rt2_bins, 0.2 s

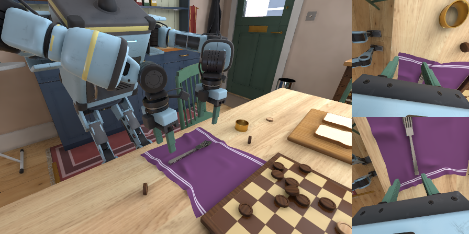R 550 -95 62, 10 10 -99, 99 -12 9, 56. L 542 129 64, -1 -1 -100, 99 -14 -1, 60. Base. Camera 882 -373 388, -63 61 -48, 70 71 -1

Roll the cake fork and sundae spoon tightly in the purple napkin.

0 107 116 128 117 140 124 115 125 115 127 132 127 128 116 128 128 128
